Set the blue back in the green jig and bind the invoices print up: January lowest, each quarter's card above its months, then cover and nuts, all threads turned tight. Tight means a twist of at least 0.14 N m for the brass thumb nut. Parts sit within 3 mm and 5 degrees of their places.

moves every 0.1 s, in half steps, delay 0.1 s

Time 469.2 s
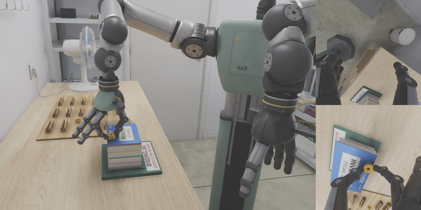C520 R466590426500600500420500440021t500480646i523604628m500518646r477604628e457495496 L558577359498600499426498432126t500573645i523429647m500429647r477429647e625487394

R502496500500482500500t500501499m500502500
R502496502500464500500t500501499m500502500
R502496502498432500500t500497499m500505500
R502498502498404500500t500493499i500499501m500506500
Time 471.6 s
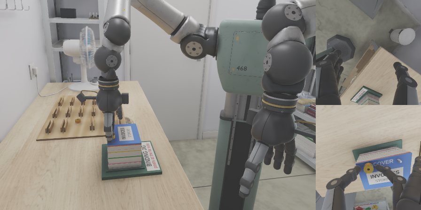C520 R466589426500600500471500596035t500473645i523603629m500525647r477603629e469474489 L558577359498600499426498432126t500573645i523429647m500429647r477429647e625487394

R502496502500390500500e498504496
R502498502500390500500
R502498502500390500500e497504494
R502496502500392502500
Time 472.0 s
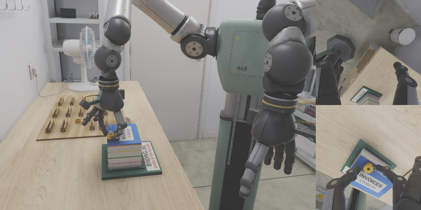C520 R466590426500600500409500542035t500473645i523603629m500525647r477603629e469474489 L558577360498600499426498432126t500573645i523429647m500429647r477429647e625487394

R502498502498400500500
R504498502500412500500e511490489
R504496502500448500500
R502498502500482500500
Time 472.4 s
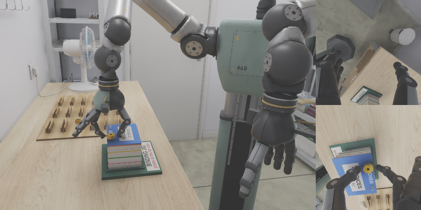C520 R466589426500600500403500475035t500473645i523603629m500525647r477603629e471472488 L558577359498600499426498432126t500573645i523429647m500429647r477429647e625487394

hold
hold
Rt500509501i500501499m500492500r500501499
Rt500509500m500488497
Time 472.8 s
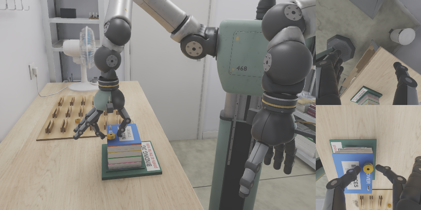C520 R466589426500600500404500472033t500474645i523603629m500524647r477603629e471472488 L558577359498600499426498432126t500573645i523429647m500429647r477429647e625487394

Rt500508500m500488497
Rm500488496
Rt500506499m500487495
Rt500508499
Rt500511498
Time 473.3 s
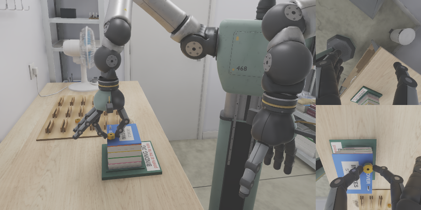C520 R466590426500600500404500472020t500479646i523604628m500517646r477604628e471472488 L558577359498600499426498432126t500573645i523429647m500429647r477429647e625487394

Rt500513497
Rt500514496
Rt500515495
hold
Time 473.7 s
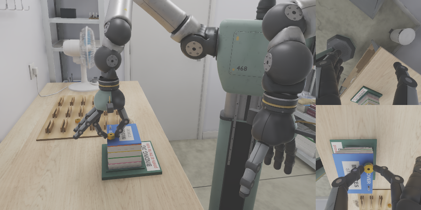C520 R466589426500600500404500472019t500482646i523604628m500518646r477604628e471472488 L558577359498600499426498432126t500573645i523429647m500429647r477429647e625487394

hold
R500498500500538500500
R500498500500580500500
R500498500500602502500
R500498500500610502500
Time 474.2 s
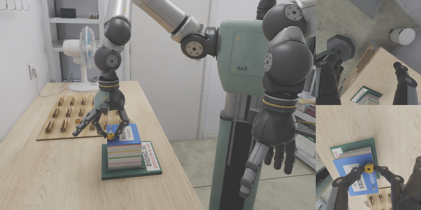C520 R466590426501600500400501509019t500482646i523604628m500519646r477604628e469475489 L558577359498600499426498432126t500573645i523429647m500429647r477429647e625487394

R500498500500618500500
R500498502500618500500
R500498502500618500500
R500498502500616500500
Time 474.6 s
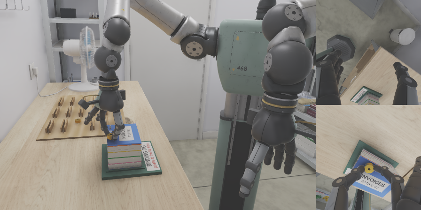C520 R466590426500600500443500582019t500483646i523604628m500519646r477604628e465480492 L558577359498600499426498432126t500573645i523429647m500429647r477429647e625487394

R500498502500616500500
R500498502502618500500
R500498502502616500500
R500498502500614500500
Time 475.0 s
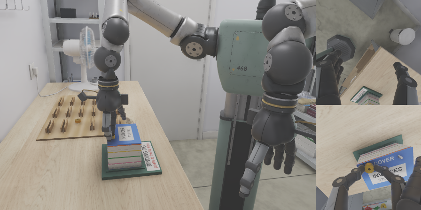C520 R466590426500600500527500596019t500483646i523604628m500520646r477604628e463484493 L558577359498600499426498432126t500573645i523429647m500429647r477429647e625487394

R502498504500614500500
R502498504500616500500
R502498502500616500500
R502498502500614500500e490522499
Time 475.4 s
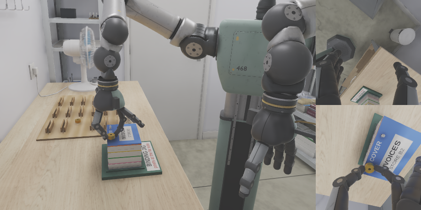C520 R465590426500600500591500542019t500484645i523604628m500520646r477604628e460488495 L558577360498600499426498432126t500573645i523429647m500429647r477429647e625487394

R502498502500616500500
R502498502500618500500
R504498500500614500500
R504498500500614500500
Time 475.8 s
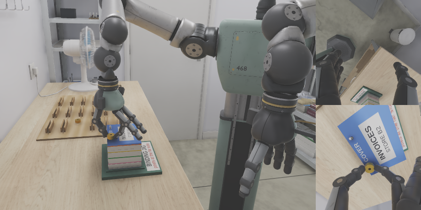C520 R465590427500600500591500458019t500484645i523604628m500520646r477604628e459492496 L558577360498600499426498432126t500573645i523429647m500429647r477429647e625487394

R502498500500616500500
R502498500500616500500e500498496
R502498498500618500500
R502498498500616500500
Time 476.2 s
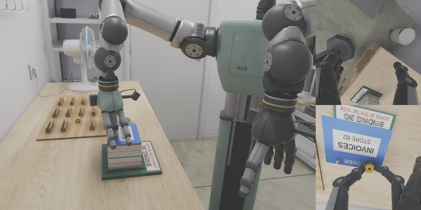C520 R466590427500600500526500403019t500484645i523604628m500520646r477604628e458493495 L558577360498600499426498432126t500573645i523429647m500429647r477429647e625487394

R500498498498614500500
R500498498498614500500
R500498498500606500500
R500498500500592500500
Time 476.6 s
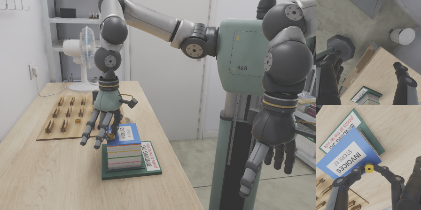C520 R466590427501600500444500417019t500483646i523604628m500519646r477604628e457495496 L558577360498600499426498432126t500573645i523429647m500429647r477429647e625487394

R500498500500554502500
R500498500500518502500
Rt500499499
Rt500498498
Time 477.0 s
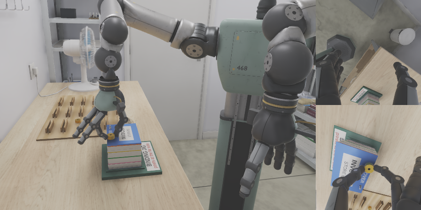C520 R466590426500600500420500440019t500483646i523604628m500519646r477604628e457496496 L558577359498600499426498432126t500573645i523429647m500429647r477429647e625487394

Rt500498497
Rt500501498m500492497
R502496504t500503500m500499500
Rt500503502m500503501
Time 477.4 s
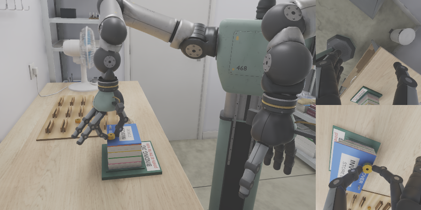C520 R465590426500600500420500440020t500477645i523604628m500515645r477604628e457495496 L558577359498600499426498432126t500573645i523429647m500429647r477429647e625487394

Rt500502501
R502498502500496500500m500503500
R500500502500482500500t500500499
R502498502500462500500t500497500m500504500
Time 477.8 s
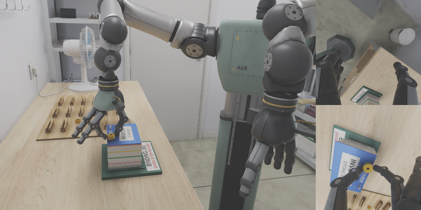C520 R466590426500600500422500438023t500479646i523604628m500519646r477604628e457495496 L558577360498600499426498432126t500573645i523429647m500429647r477429647e625487394

R502496500498430500500t500491499m500507500
R504498500498402500500t500492499i500499501r500499501
R504498502500390502500t500496499e505490491
R504496502500388502500m500501501
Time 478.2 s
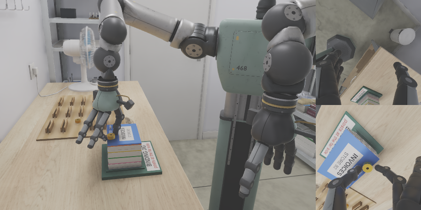C520 R466590426500600500469500405036t500472645i523604628m500525646r477604628e458493496 L558577360498600499426498432126t500573645i523429647m500429647r477429647e625487394

R502498502500388500500t500501500
R502498502500388500500
R502498502500388500500
R502496502500388500500
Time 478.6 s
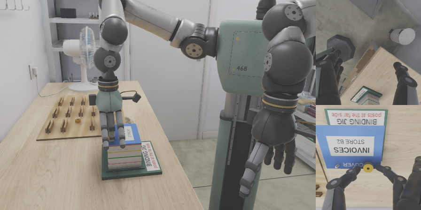C520 R466590426500600500549500413036t500472645i523603629m500526647r477603629e459490495 L558577359498600499426498432126t500573645i523429647m500429647r477429647e625487394

R502498502500388500500e505488491
R504498502498388500500
R502498502498390502500
R502496502500390502500
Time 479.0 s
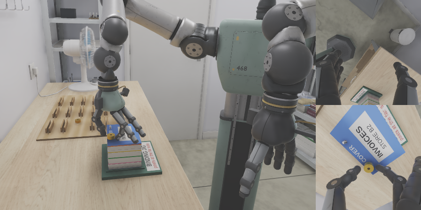C520 R466590426500600500598500480036t500472645i523603629m500525647r477603629e461487494 L558577359498600499426498432126t500573645i523429647m500429647r477429647e625487394

R502498502500390500500
R502498500500388500500
R502496502500390502500
R504496502498390500500
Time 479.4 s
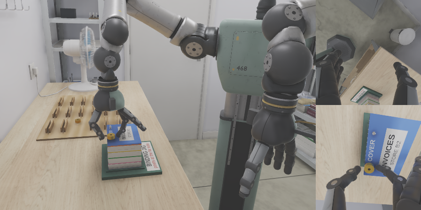C520 R465590426500600500581500559035t500472645i523603629m500525647r477603629e464482492 L558577359498600499426498432126t500573645i523429647m500429647r477429647e625487394

R504498502498390500500
R502498502500390500500
R502498502500390500500
R504498502500390500500e511484487
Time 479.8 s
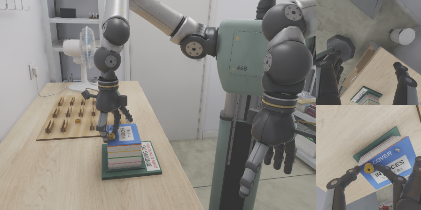C520 R465590426500600500510500599035t500472645i523603629m500525647r477603629e467477490 L558577360498600499426498432126t500573645i523429647m500429647r477429647e625487394

R504498502498390502500
R502498502498390502500
R502498504500388500500e513486487
R502496502500386500500e503498494
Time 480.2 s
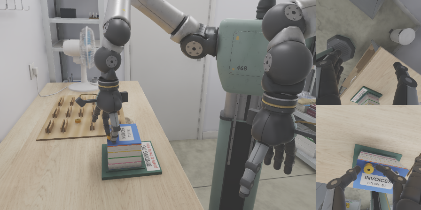C520 R465590426500600500433500574035t500472645i523603629m500525647r477603629e469474489 L558577359498600499426498432126t500573645i523429647m500429647r477429647e625487394

R502498502500390500500
R502498502500392500500
R504498502500398500500
R504496502498416500500
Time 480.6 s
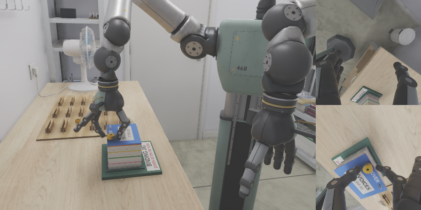C520 R465590426500600500400500501035t500472645i523603629m500525647r477603629e472471487 L558577360498600499426498432126t500573645i523429647m500429647r477429647e625487394

R502496502498452500500
hold
hold
hold
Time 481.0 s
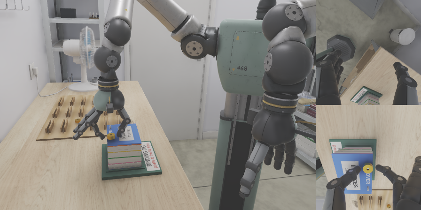C520 R465590426500600500404500471035t500472645i523603629m500525647r477603629e473470486 L558577360498600499426498432126t500573645i523429647m500429647r477429647e625487394

Rt500510500i500501499m500492500r500501499
Rm500488497
Rm500488497
Rt500506500m500488497
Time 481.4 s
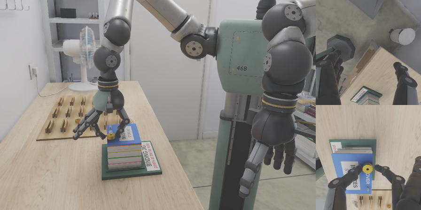C520 R466590426500600500404500471022t500479645i523604628m500518646r477604628e473470486 L558577359498600499426498432126t500573645i523429647m500429647r477429647e625487394

R502498502t500508499m500488496
Rt500510498
Rt500513496
Rt500515495
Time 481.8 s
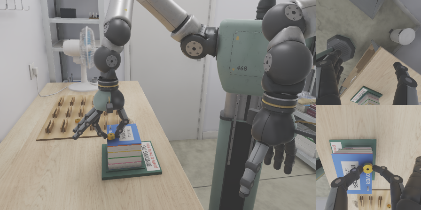C520 R466590426500600500404500471019t500480646i523604628m500517646r477604628e473470486 L558577359498600499426498432126t500573645i523429647m500429647r477429647e625487394

Rt500516493
Rt500517492m500488495
hold
hold
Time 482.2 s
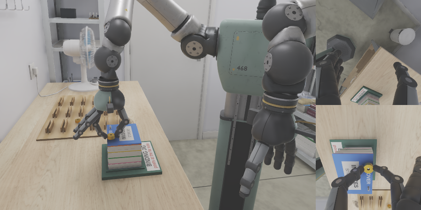C520 R466590426501600500404500471019t500482645i523604628m500518646r477604628e473470486 L558577359498600499426498432126t500573645i523429647m500429647r477429647e625487394

R498498500500538502500
R498498500500578502500
R498498502500602500500
R500498502500614500500
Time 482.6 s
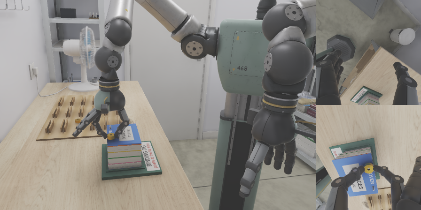C520 R466590426500600500400500508018t500483645i523604628m500518646r477604628e471472488 L558577359498600499426498432126t500573645i523429647m500429647r477429647e625487394

R500498502500616500500
R500496502500616500500
R500496504500618500500
R500498504500616500500
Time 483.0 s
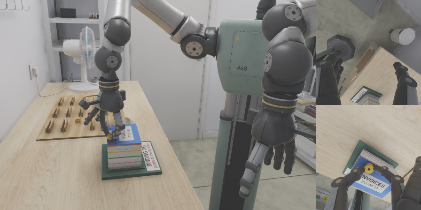C520 R466590426500600500441500581018t500483644i523604628m500519646r477604628e467477491 L558577359498600499426498432126t500573645i523429647m500429647r477429647e625487394

R502498504500618500500
R502498504500618500500e482528504
R502498504500616498500
R504496504500614498500
